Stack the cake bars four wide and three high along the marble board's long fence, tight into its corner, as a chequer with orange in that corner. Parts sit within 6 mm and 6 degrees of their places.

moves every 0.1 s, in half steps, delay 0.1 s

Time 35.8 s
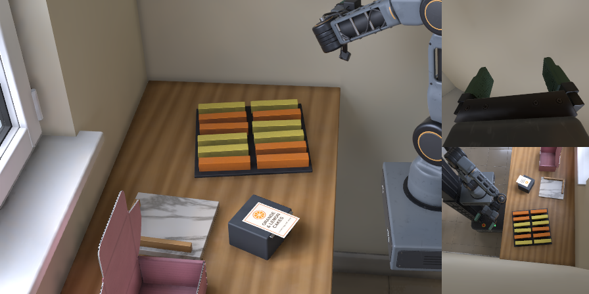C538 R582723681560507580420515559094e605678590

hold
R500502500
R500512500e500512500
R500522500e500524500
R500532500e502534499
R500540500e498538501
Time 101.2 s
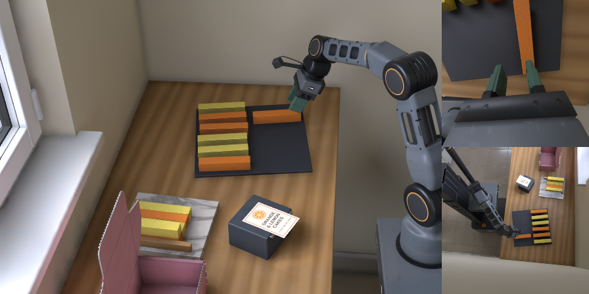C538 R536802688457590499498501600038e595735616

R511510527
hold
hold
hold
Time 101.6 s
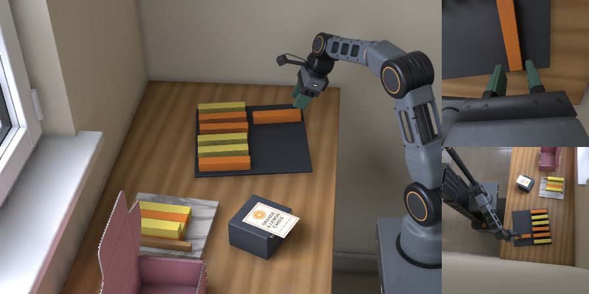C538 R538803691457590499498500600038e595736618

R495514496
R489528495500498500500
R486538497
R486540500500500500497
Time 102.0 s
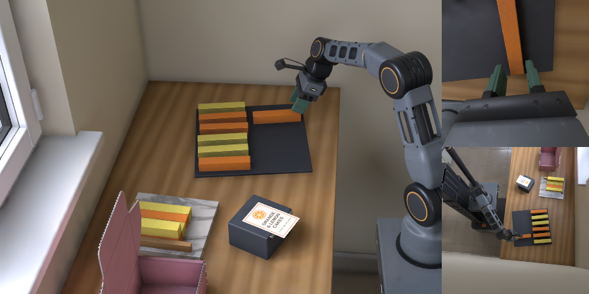C538 R536809691457590498497500600038e593737619

R490534500500500500496
R496524501
R500510500
R500504500
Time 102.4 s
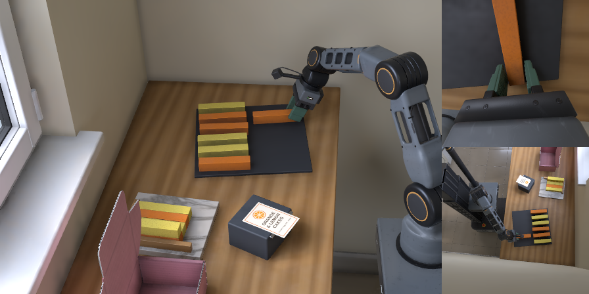C538 R534814691457590498497500600034e592739621

hold
R500500500500500500497
hold
R500500500500500500497
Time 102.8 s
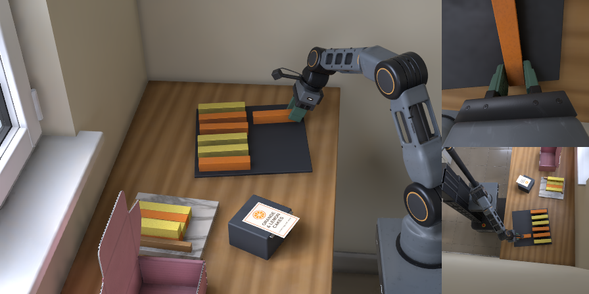C538 R534814691457590498497500600031e592739621

hold
R500500500500500500497
hold
hold
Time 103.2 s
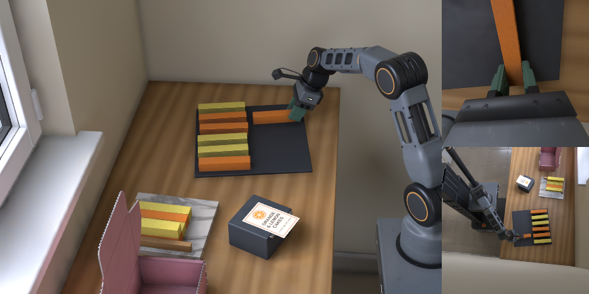C538 R534814691457590498497500600025e592739621

R500500500500500500497
hold
hold
hold
R502490499
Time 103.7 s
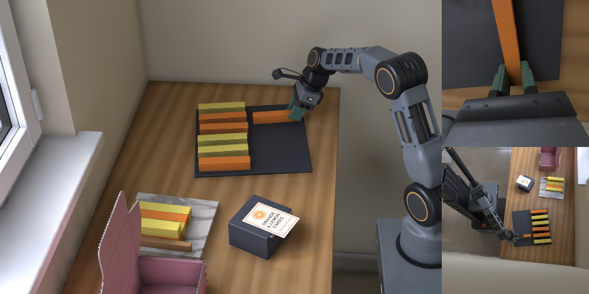C538 R534814691457590498497500600024e592739621

R504480499
R508464502
R513454501
R514456500
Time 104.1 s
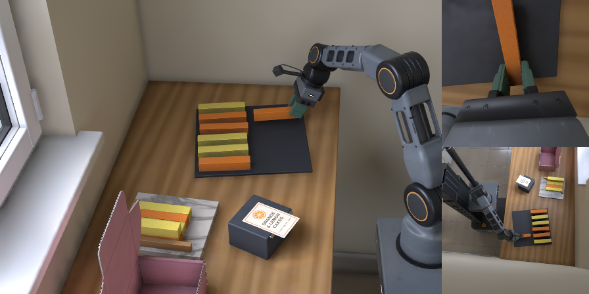C538 R536809691457590499497500600024e594737619

R513466501
R508480502
hold
hold
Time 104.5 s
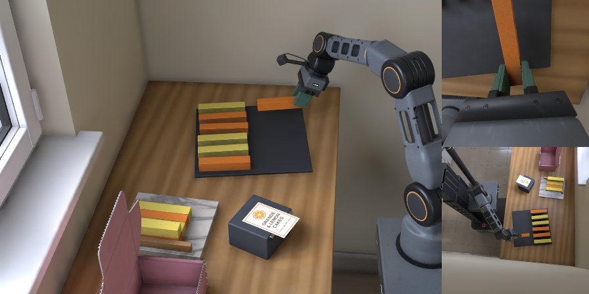C538 R538802691457590498497500600024e595736618

hold
R489494476
R475490449502502499500
R460488428502504499500
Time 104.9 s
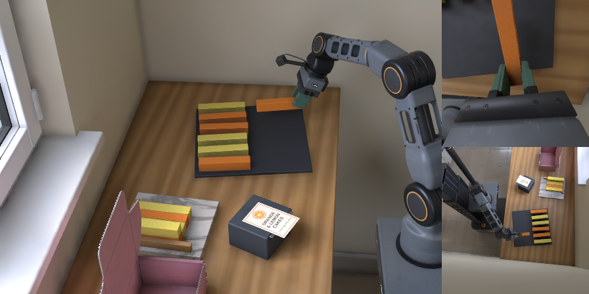C538 R535801686458591499498500600024e595734614

R454492418501504497500
R449494411499504496500
R449494411499504496500
R448496410499506498500
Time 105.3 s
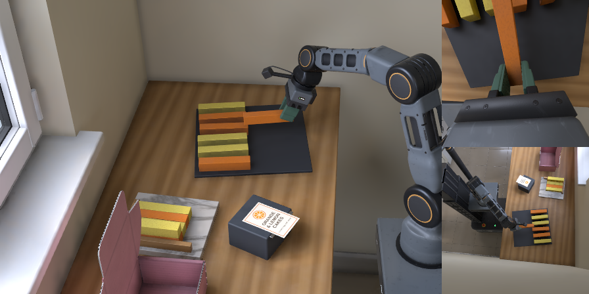C538 R524800667461592501501500600024e596731603

R449496411499506498500
R449496411499506498500
R446496411500506500500
R446496411500506500500
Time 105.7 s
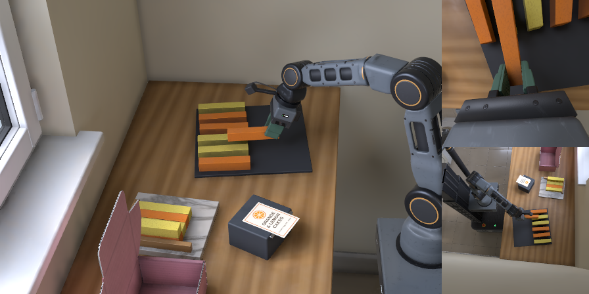C538 R512799647462592503506499600024e596729596

R449496411500508500500
R449496411498508501500
R448494410499506503500
R446494411499506503500
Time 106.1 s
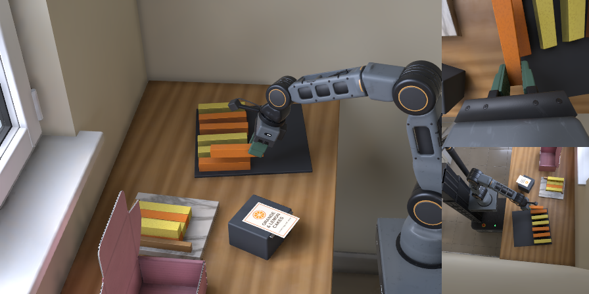C538 R501799627462592505512499599024e594729591

R447494412498508501500
R449492411498508501500
R448492410499506503500
R449492411501506504500
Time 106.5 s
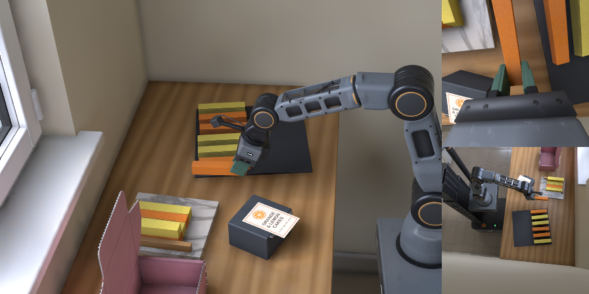C538 R489797607461592507517500598024e589730588

R447492412499506503500
R447492412499504503500
R446492411501504504500
R447494412501504504500
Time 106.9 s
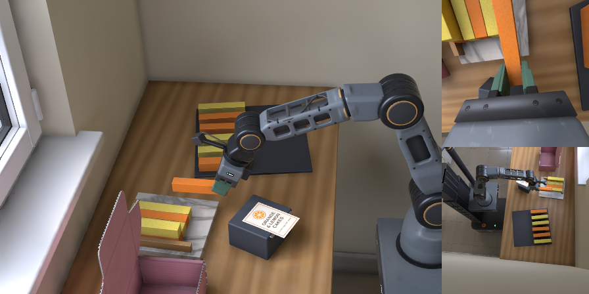C538 R477795588459591509522499598024e581733583

R450496416501504504500
R458500434
R468502457
R482502481
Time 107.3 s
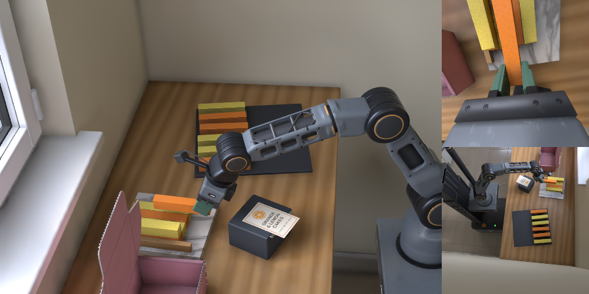C538 R468795573458590511523499597024e572738578

R495500496
R500498500
hold
R500502500
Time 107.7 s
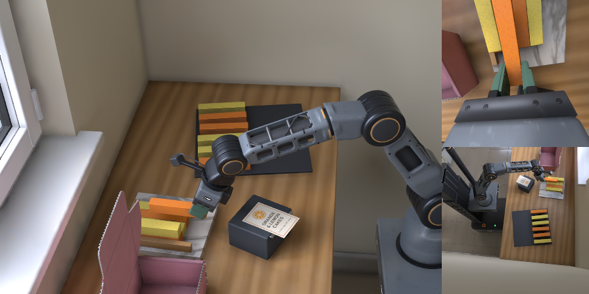C538 R467795572458590510523500597024e571738578

R496510501
R490520500498502501500
R486528497
R486534497
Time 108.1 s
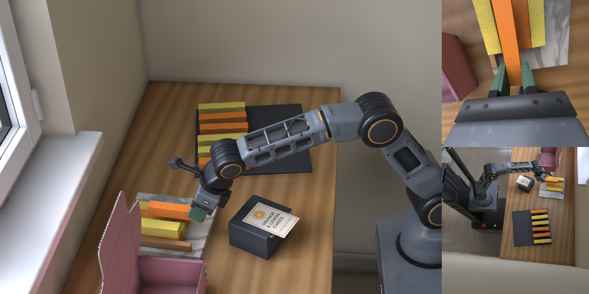C538 R465799572458590510524500597024e569739578

R489532495
R494524495
R498512497
R497506499500500500514
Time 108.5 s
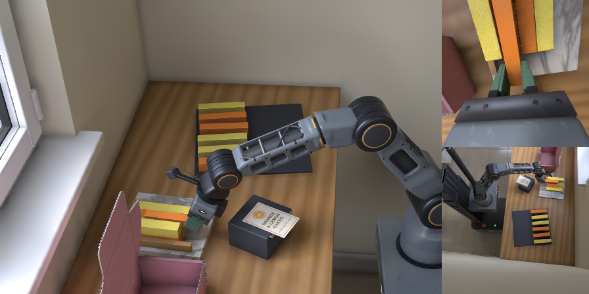C538 R463805571458590510524500597024e567741577

R499502498
hold
R500500500
hold
hold
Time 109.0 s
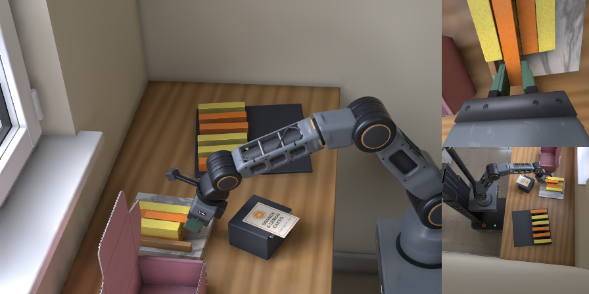C538 R463805571458590510524500597024e566741577

hold
hold
hold
hold
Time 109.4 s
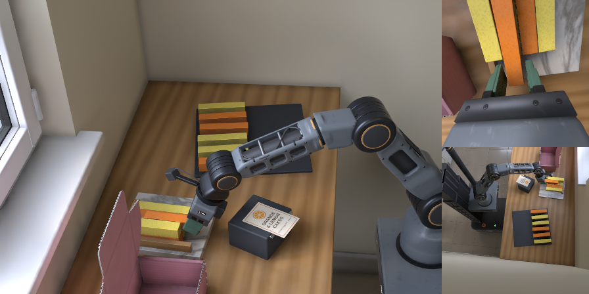C538 R463805571458590510524500597038e566741577

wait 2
R512500497501500497500
R529502492498500494500
R551502489498500489500
R564504490498500487500
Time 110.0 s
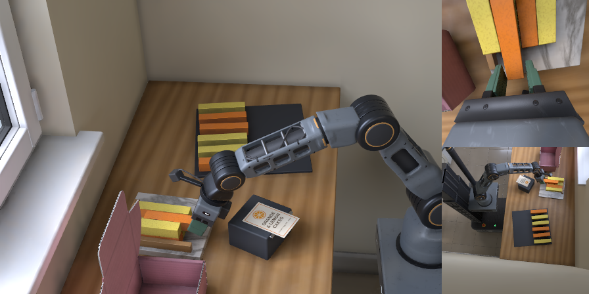C538 R469805570462592509524500597038e570739577

R549502508498500489500
R525502526
R503500529
R489500522
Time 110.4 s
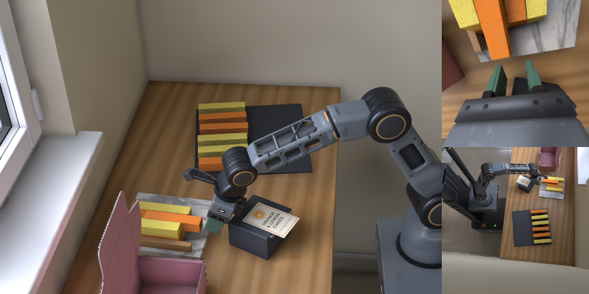C538 R476806573466594508524500597038e574736579

R472500516
R459500514
R456500510
R461500510
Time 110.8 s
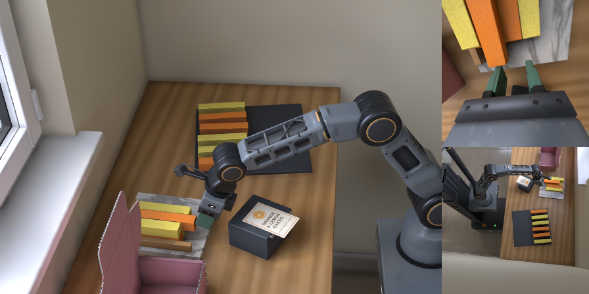C538 R468806576466594508524500597038e568740580

R473500506
R482500502
R489500502
hold
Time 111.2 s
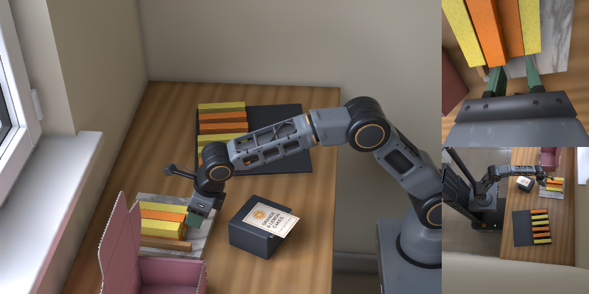C538 R464806577466594508524500597038e564743580

hold
R500500500
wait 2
R518496505
R539490515500498500500
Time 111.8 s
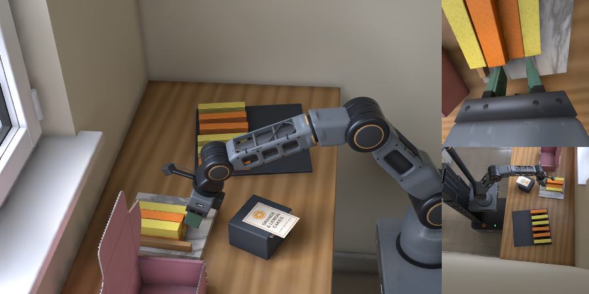C538 R465806578466594508524500597038e565742580

R551482540500496500500
R556482564499496498500
R556484578499494498500
R555482584499492498497
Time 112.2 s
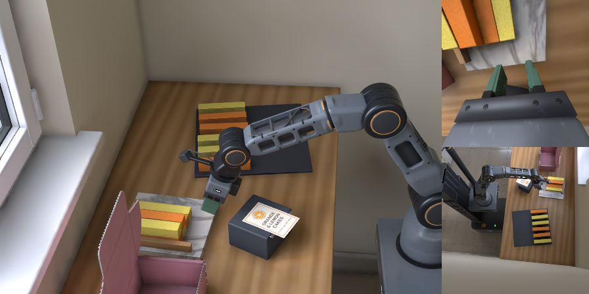C538 R477802590466594507520500598038e576735585

R551482586501492497500
R548484588501492497500
R538488591500492500500
R528490595499492503500
